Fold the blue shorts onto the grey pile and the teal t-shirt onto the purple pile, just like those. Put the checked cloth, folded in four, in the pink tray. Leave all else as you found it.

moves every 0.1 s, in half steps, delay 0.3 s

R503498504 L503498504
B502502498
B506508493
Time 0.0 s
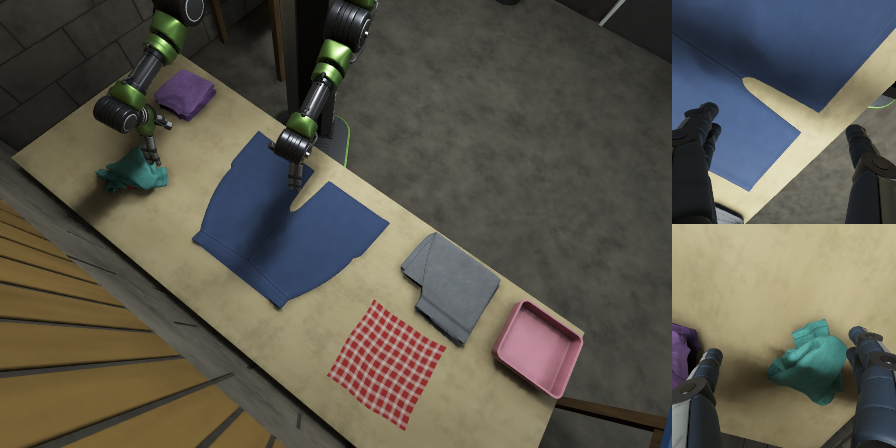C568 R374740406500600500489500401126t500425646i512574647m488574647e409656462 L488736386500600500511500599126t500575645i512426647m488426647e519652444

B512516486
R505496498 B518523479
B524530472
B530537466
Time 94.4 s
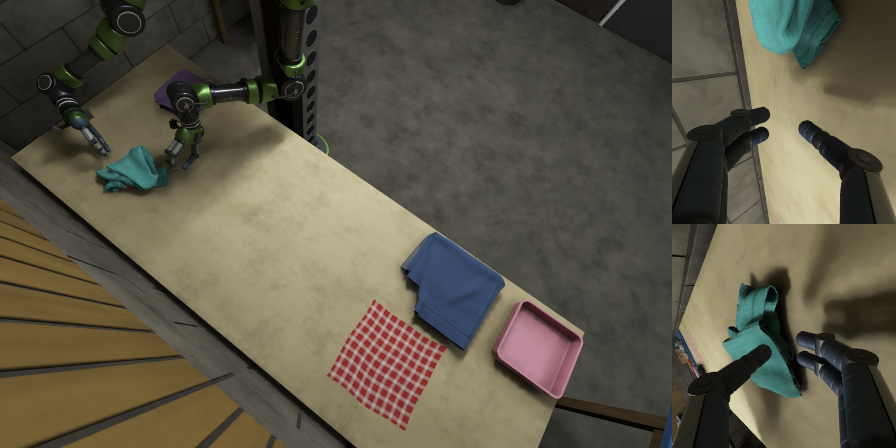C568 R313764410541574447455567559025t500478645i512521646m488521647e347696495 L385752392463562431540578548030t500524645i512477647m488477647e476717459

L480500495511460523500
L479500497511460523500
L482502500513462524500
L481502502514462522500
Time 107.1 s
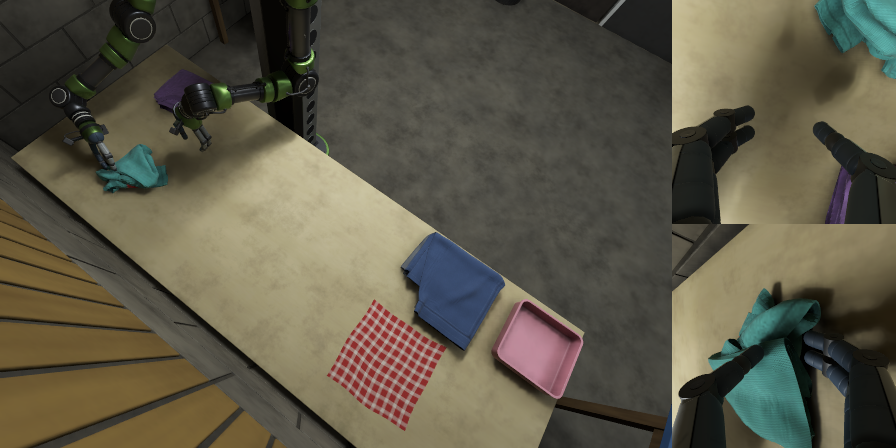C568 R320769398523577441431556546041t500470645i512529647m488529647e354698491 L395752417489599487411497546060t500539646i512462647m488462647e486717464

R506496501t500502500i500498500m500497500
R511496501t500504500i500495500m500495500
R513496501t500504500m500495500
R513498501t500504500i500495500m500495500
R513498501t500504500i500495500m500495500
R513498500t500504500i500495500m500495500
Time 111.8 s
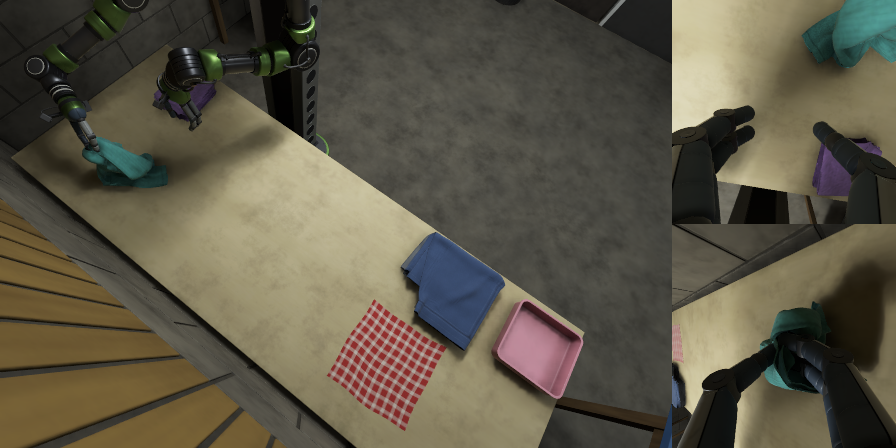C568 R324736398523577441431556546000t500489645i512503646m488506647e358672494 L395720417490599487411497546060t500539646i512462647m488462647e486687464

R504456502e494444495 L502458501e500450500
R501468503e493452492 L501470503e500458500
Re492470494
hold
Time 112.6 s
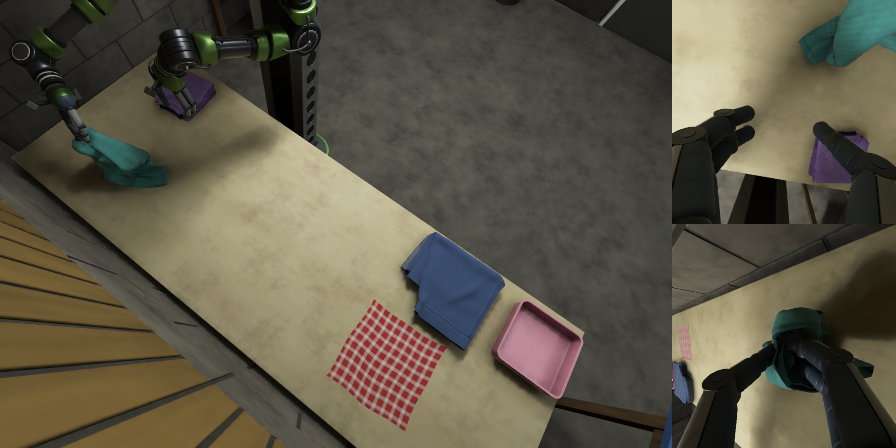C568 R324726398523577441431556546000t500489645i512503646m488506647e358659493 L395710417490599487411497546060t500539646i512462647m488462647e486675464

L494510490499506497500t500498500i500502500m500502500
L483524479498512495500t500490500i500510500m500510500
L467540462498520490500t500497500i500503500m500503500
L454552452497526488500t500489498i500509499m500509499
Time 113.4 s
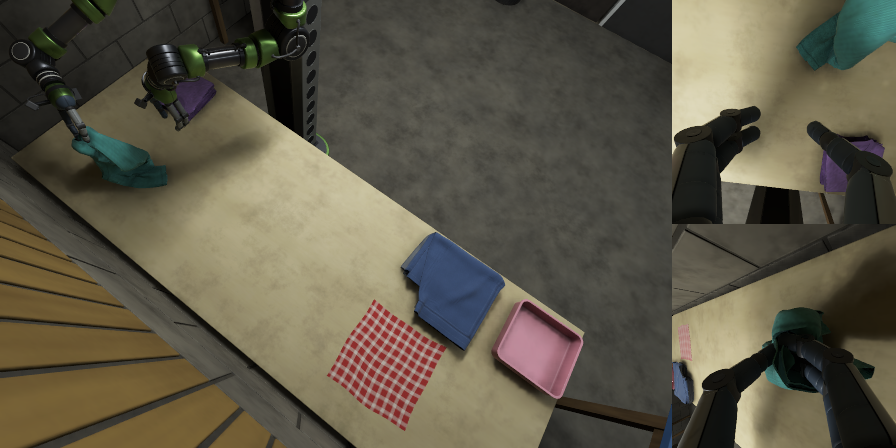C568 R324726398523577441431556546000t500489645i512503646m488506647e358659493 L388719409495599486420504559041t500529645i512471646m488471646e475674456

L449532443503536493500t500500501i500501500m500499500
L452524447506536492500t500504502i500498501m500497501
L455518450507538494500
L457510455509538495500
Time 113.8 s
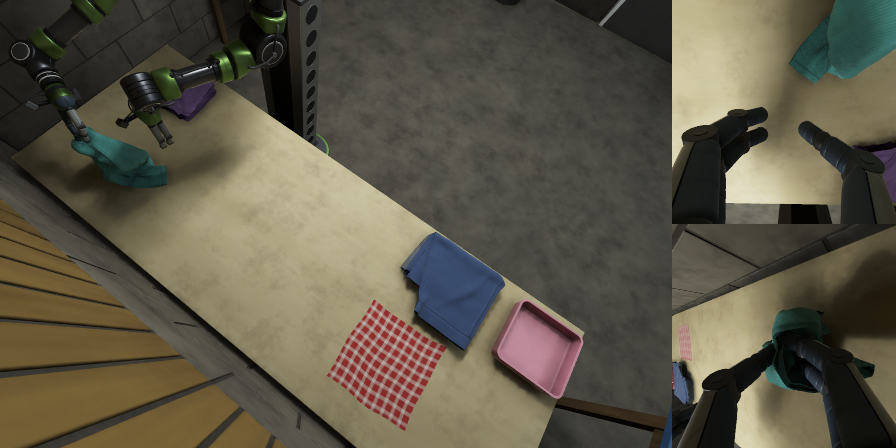C568 R324726398523577441431556546000t500489645i512503646m488506647e358659494 L378727398499599488435508576025t500521643i512478645m488478645e459670444

L461500460510536498500
L468492465512534499500t500501500
L475488473511530501500
L484488482511524501500
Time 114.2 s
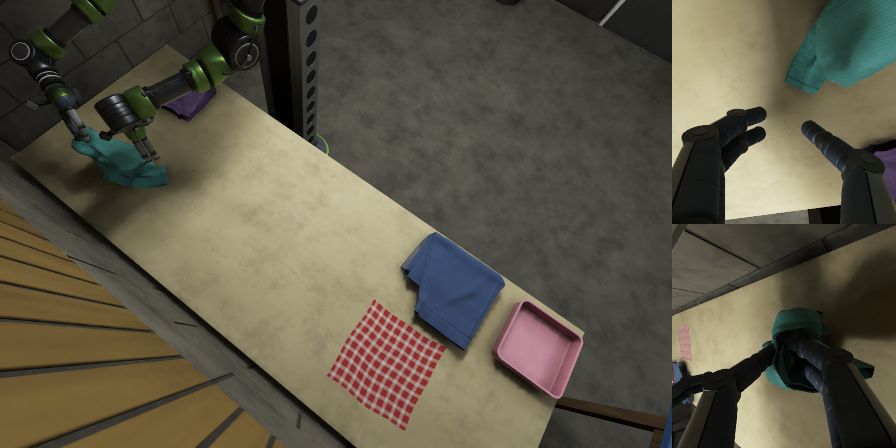C568 R324726398523577441431556546000t500489645i512503646m488506647e358659494 L369730390500600494454506589037t500527646i512474646m488474647e445660431

L491492491
hold
hold
hold
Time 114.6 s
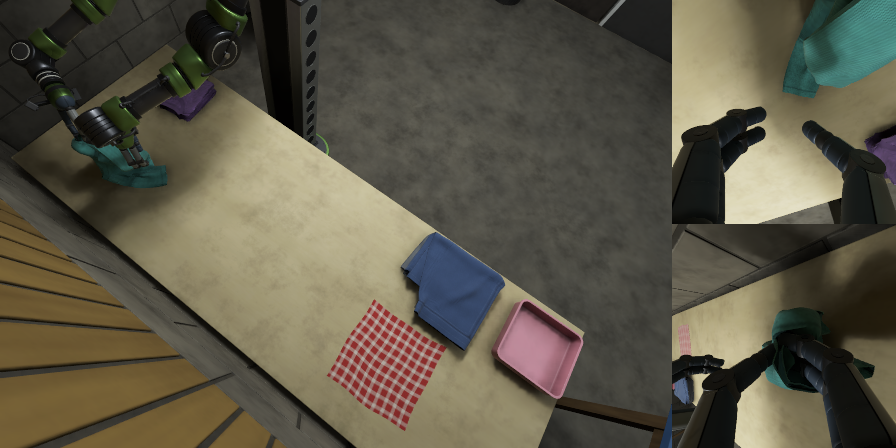C568 R324726398523577441431556546000t500489645i512503646m488506647e358660494 L365729386500600500468500595037t500528646i512474646m488474647e436652423

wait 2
L504500500
L504504500
Re500512500 L504510502e495506496
Re503524504 L504516502e495516496
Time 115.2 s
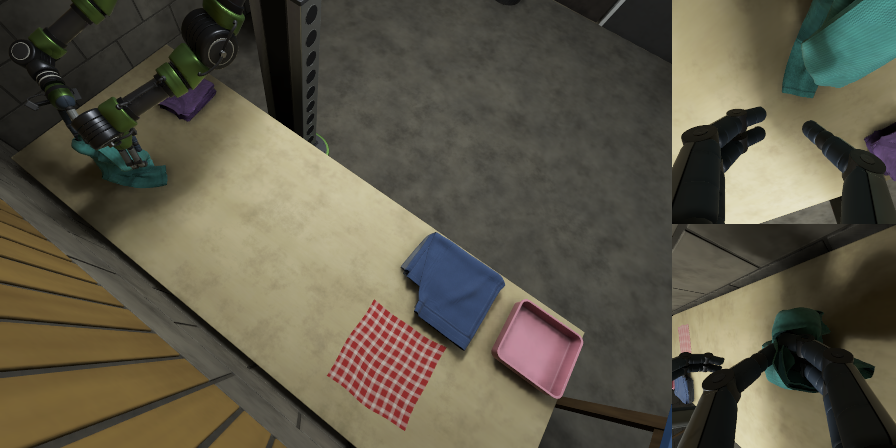C568 R324726398523577441431556546000t500489645i512503646m488506647e358660494 L365729386500600500469500595037t500528646i512474646m488474647e436651423

R504496502e506536505 L504524502e497526496
Re506540505 L502528501e495528496
Re506544505 L502536501e495532496
Re506548505 L502540501e495538496
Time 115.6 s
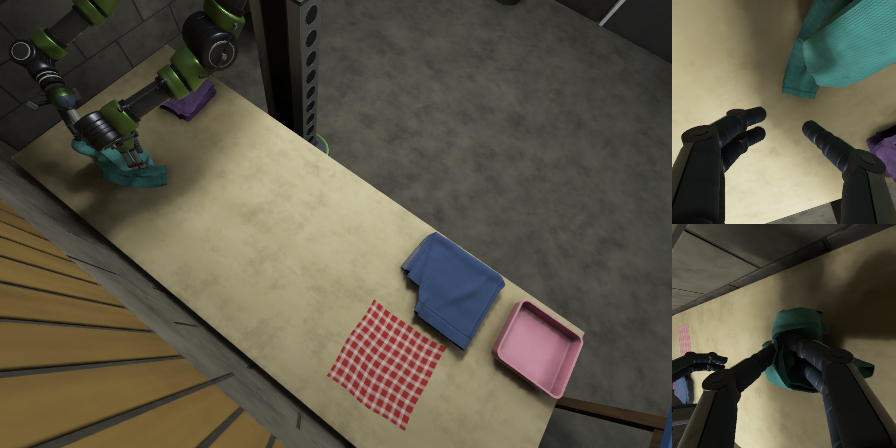C568 R324726398523577441431556546000t500489645i512503646m488506647e359663495 L365732386500600500469500595037t500528646i512474646m488474647e436654423

Re506552505 L504544502e497542496
Re505554504 L504546502e497544496
Re503552504 L504548502e495544496
Re502552501 L504550502e495544496
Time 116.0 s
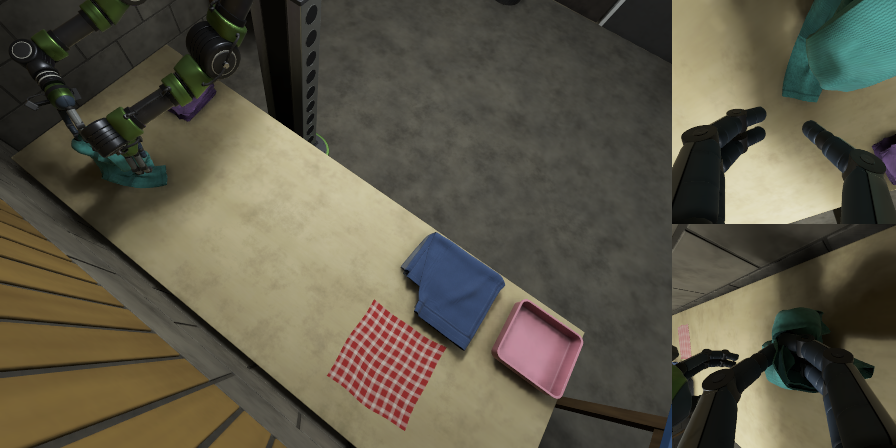C568 R324725398523577441431556546000t500489645i512503646m488506647e361672497 L365739386500600500469500595037t500528646i512474646m488474647e436661423

Re502550501 L502550501e495544496
Re500550500 L502548501e495546496
Re498550499 L502544501e497546496
Re498546499 L503542504e497544496
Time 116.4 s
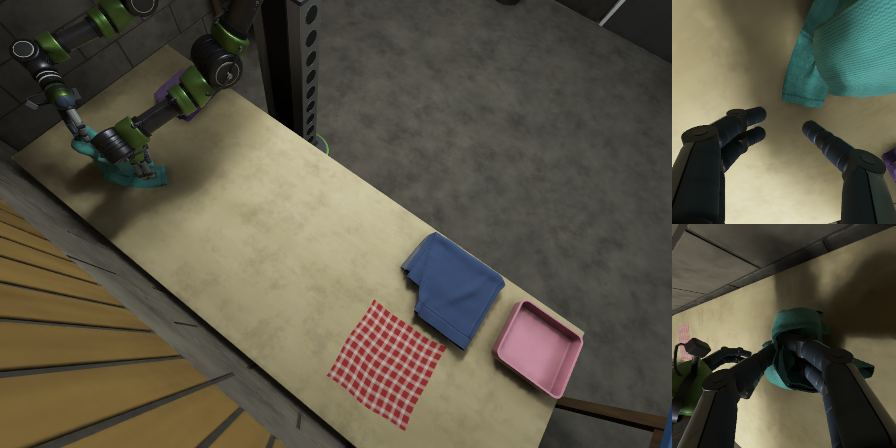C568 R324725398523577441431556546000t500489645i512503646m488506647e362682498 L365748386500600500469500595037t500528646i512474646m488474647e436670423

Re497540496 L503538504e497538496
R502498501e497532496 L504532502e495530496
R502500501e495524496 L502526501e495522496
Re495518496 L502518501e495516496
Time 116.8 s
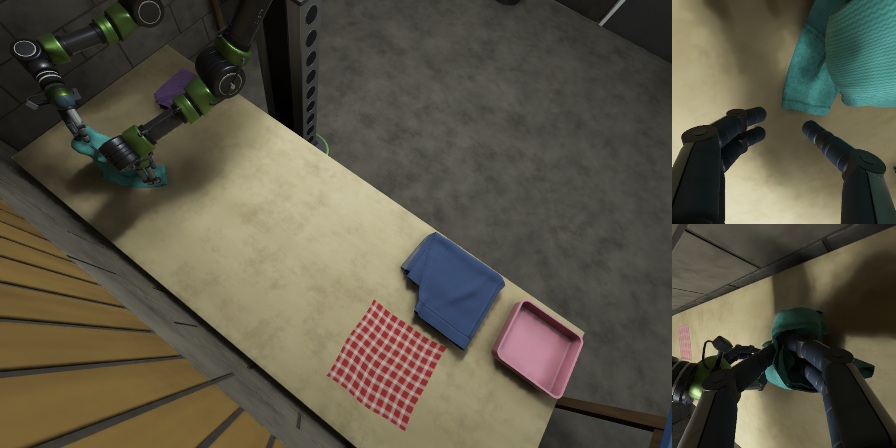C568 R324725398523577441431556546000t500489645i512503646m488506647e363691498 L365756386500600500469500595037t500528646i512474646m488474647e436679423

L502512501e495508496
hold
hold
hold
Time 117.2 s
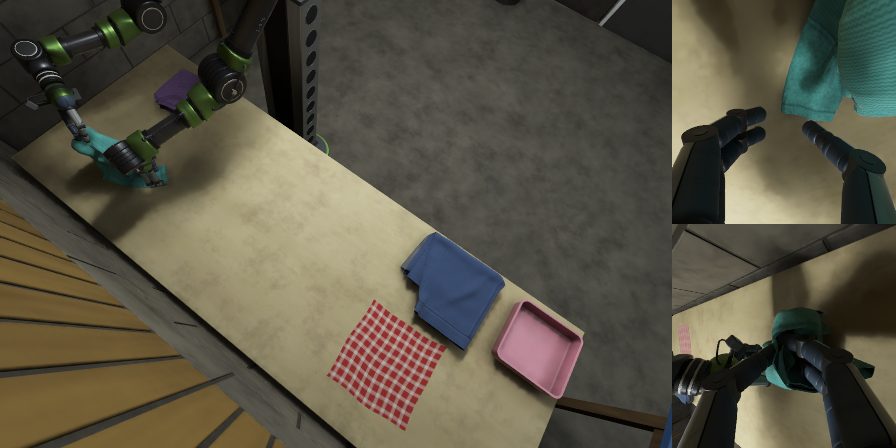C568 R324726398523577441431556546000t500489645i512503646m488506647e363695498 L365760386500600500469500595037t500528646i512474646m488474647e436683423

hold
R502496501e497504496 L504506502e497502496
Re497514496 L504516502e497512496
Re495526496 L504526502e497524496
Re495532496 L502532501e495530496
R504500502e495532496 L502532501e495530496
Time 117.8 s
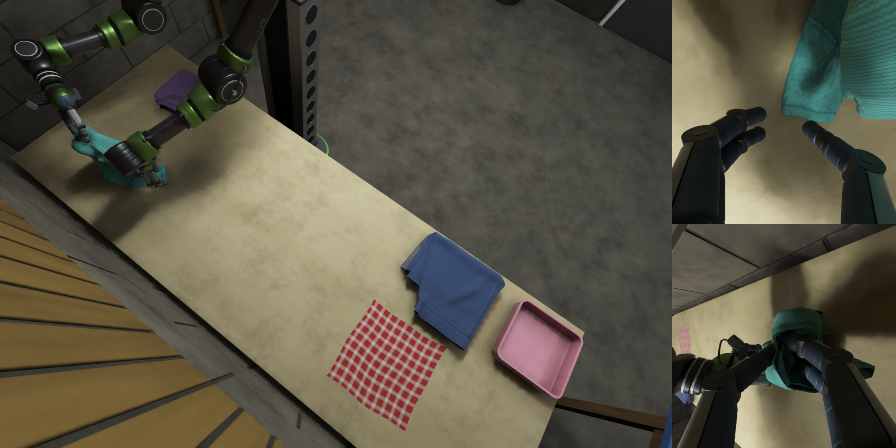C568 R324725398523577441431556546000t500489645i512503646m488506647e363696498 L365761386500600500469500595037t500528646i512474646m488474647e436684423

Re495526496 L502526501e495524496
L504516502e497514496
R502498501
hold
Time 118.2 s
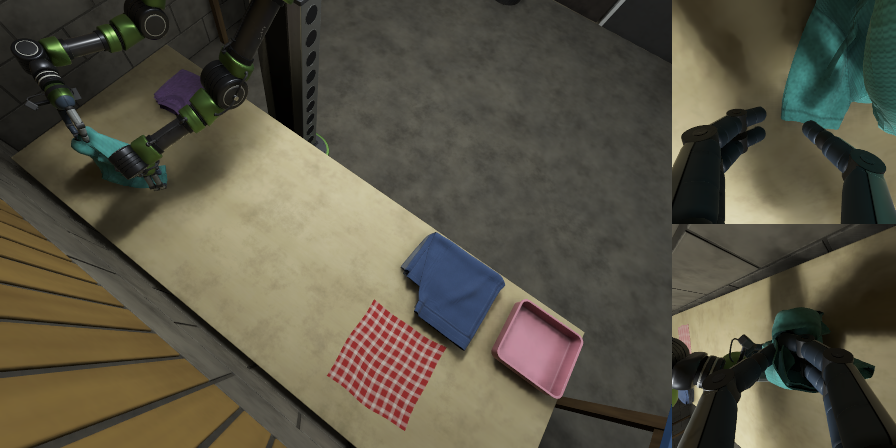C568 R324726398523577441431556546000t500489645i512503646m488506647e362702498 L365767386500600500469500595037t500528646i512474646m488474647e436690423

hold
L501498503
L498500504
L495502506500502500500
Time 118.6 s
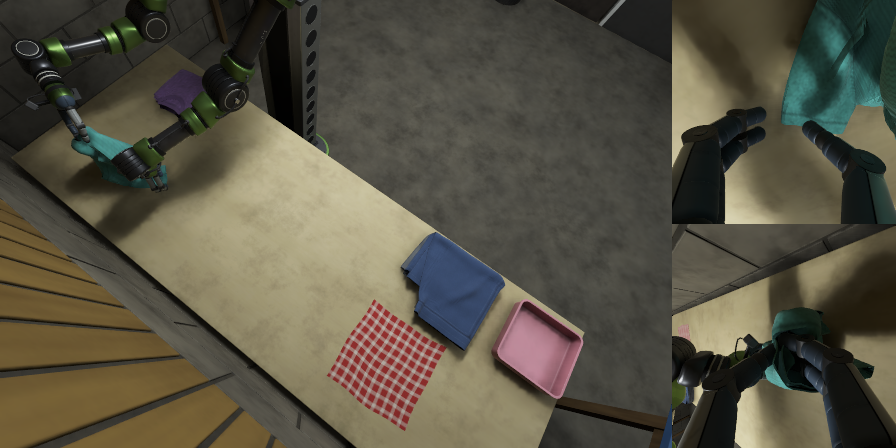C568 R324725398523577441431556546000t500489645i512503646m488506647e362703498 L366769386500600500469500595037t500528646i512474646m488474647e436691423

L489504510500504500500
L481506513
L478512514500504500500
L481516513500504500500
L489520510
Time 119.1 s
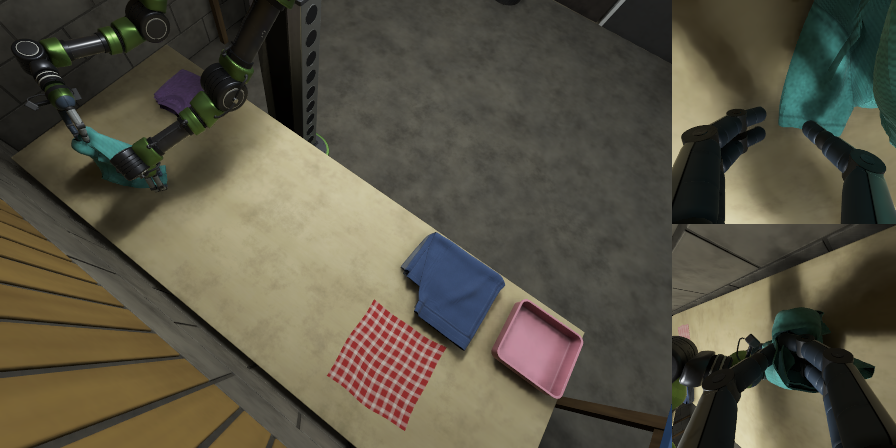C568 R324726398523577441431556546000t500489645i512503646m488506647e362703498 L364769387500600500470500595037t500528646i512474646m488474647e434689422

L497518505
L501514503
hold
hold
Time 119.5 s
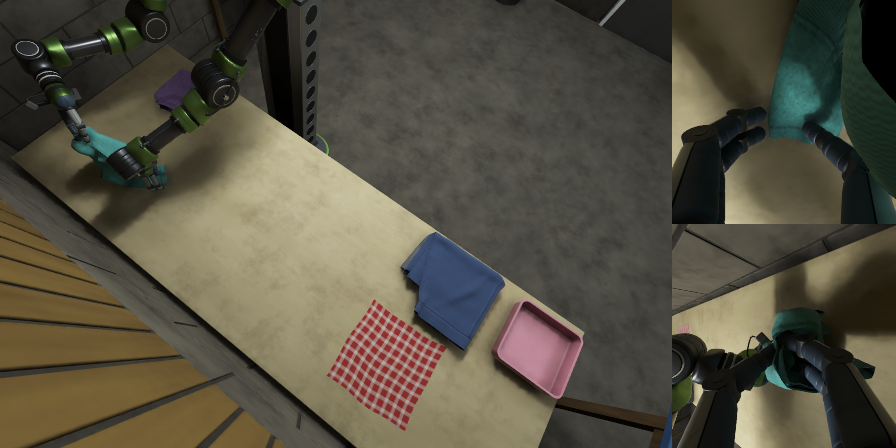C568 R324726398523577441431556546000t500489645i512503646m488506647e362703498 L360773388500600500472500596037t500528646i512474646m488474647e429684420

Lt500501500
hold
hold
L505502504t500496500i500505500m500505500
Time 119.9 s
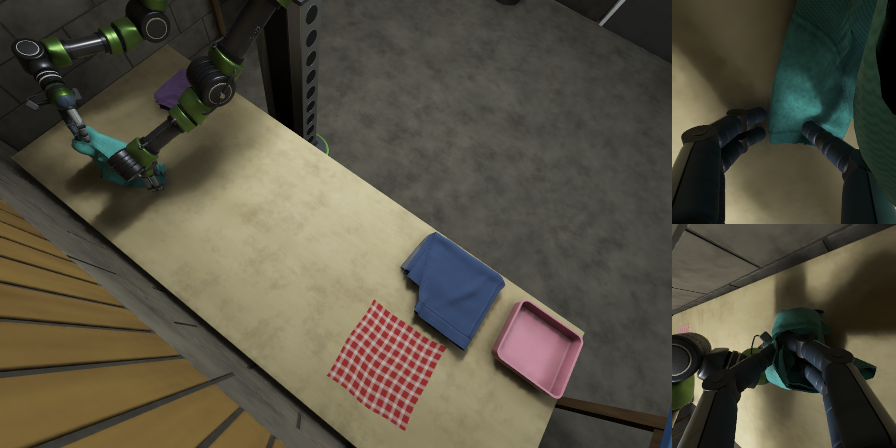C568 R325725398523577441431556546000t500489645i512503646m488506647e362703498 L360773389500600501472499596037t500527645i512474646m488474647e428683420

L504502506
L503504508m500505500
Lt500497501i500505500m500505500
L504502506t500497501i500505500m500505500
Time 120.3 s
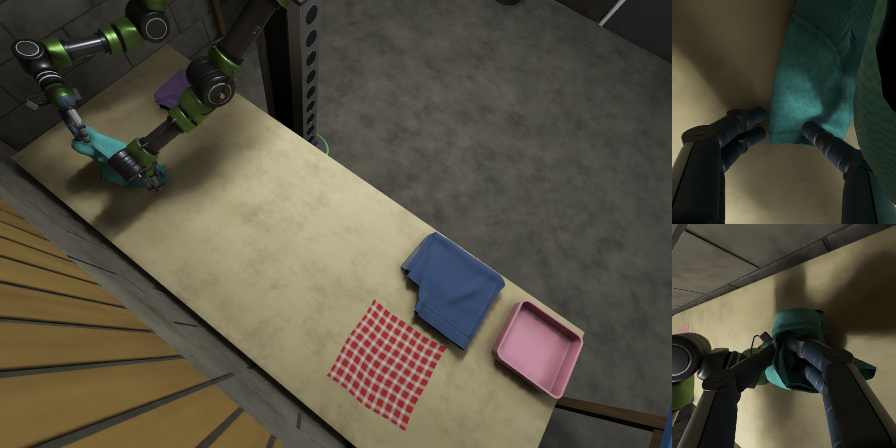C568 R324726398523577441431556546000t500489645i512503646m488506647e362703498 L360774389500600501472499596036t500527645i512474646m488474647e428683420

L504502506t500497501m500505500
L503504508t500496500i500505500m500505500
L503504508t500495500i500505500m500505500
L503504508t500495500i500505500m500505500
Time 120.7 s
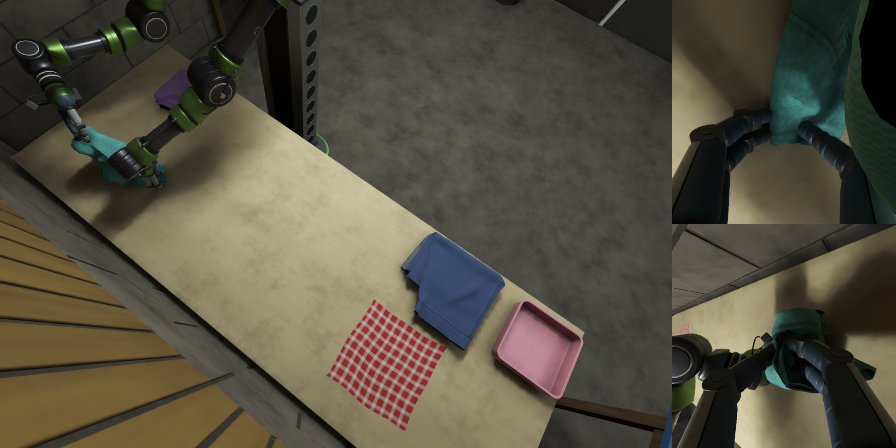C568 R324726398523577441431556546000t500489645i512503646m488506647e362703498 L360773390500600501472499596024t500523645i512481646m488481647e429684421

L504504506t500496500i500505500m500505500
L504504506t500496500i500505500m500505500
L504504506t500496500i500505500m500505500
L504504506i500505500m500505500
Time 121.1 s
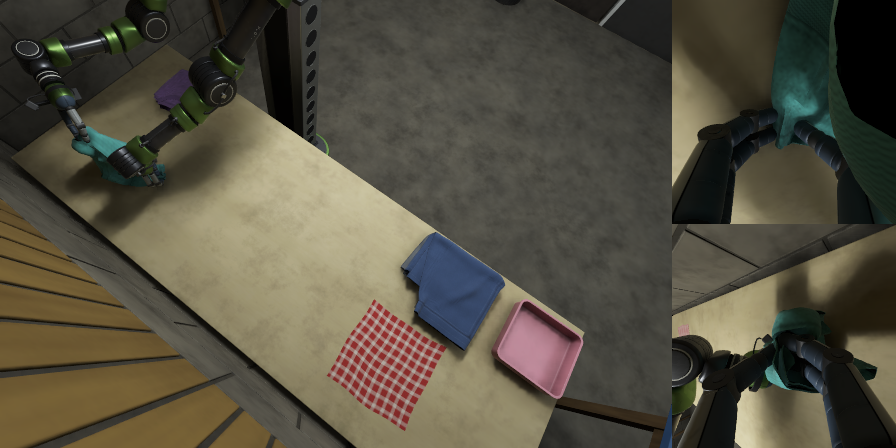C568 R324726398523577441431556546000t500489645i512503646m488506647e362703498 L359773391500600501472499596014t500518645i512486647m488487647e429685421

L504504506t500497501i500505500m500505500
Lt500497501i500505500m500506500
Lt500497501i500506500m500506500
Lt500501501i500506500m500506500
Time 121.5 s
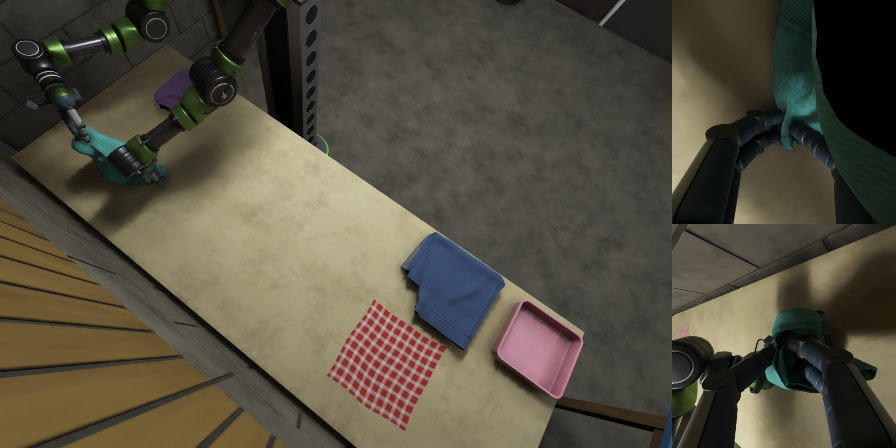C568 R324726398523577441431556546000t500489645i512503646m488506647e362703498 L359774392500600501472499596005t500514645i512492647m488492647e429685422

Lt500496499i500504498m500505498
Lt500486494i500511494m500512494
Lt500477489i500517491m500518490
Lt500476487i500518490m500519489
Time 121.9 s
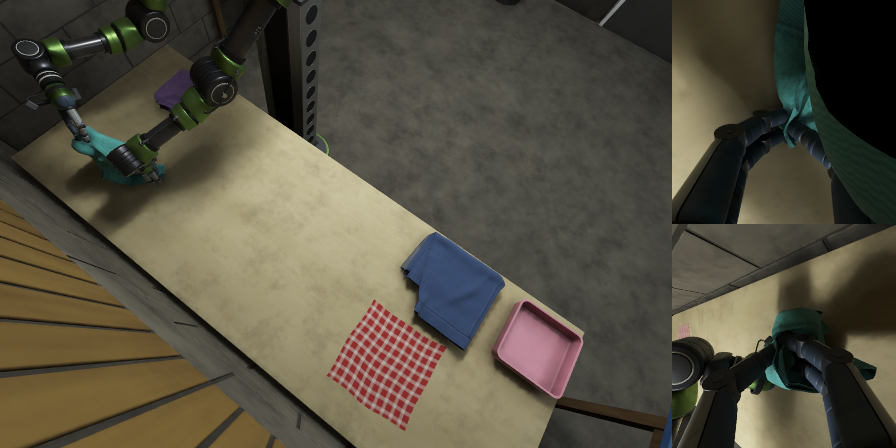C568 R324726398523577441431556546000t500489645i512503646m488506647e362703498 L359773392500600501472499596000t500512645i512497647m488497647e429685422

Lm500519489
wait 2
R502500501 L512492497495502502500
R501502503 L519478491491504505500
R500504504 L533460487488506507500
R501508507499500502500 L542444480486508511500
